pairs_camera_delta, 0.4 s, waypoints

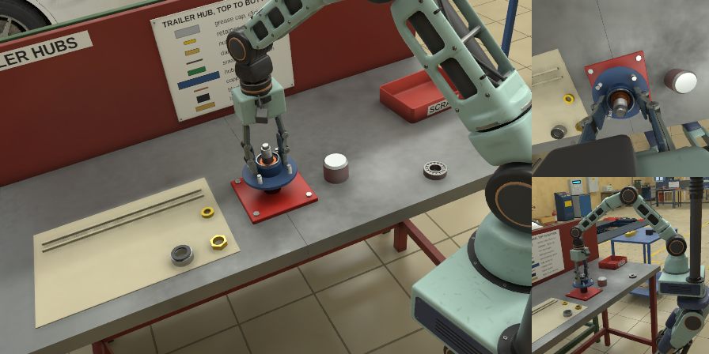R 4 -38 1125, 12 77 62, 92 -32 21, 58. Base. Camera 1619, -13 -77 -62

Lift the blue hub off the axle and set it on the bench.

position x=-6 y=-28 z=-23 rotation rx=+0.0 ry=-0.1 rz=+0.0 grip=-10 | base forward=+0 left=+0 turn_left=+0.0
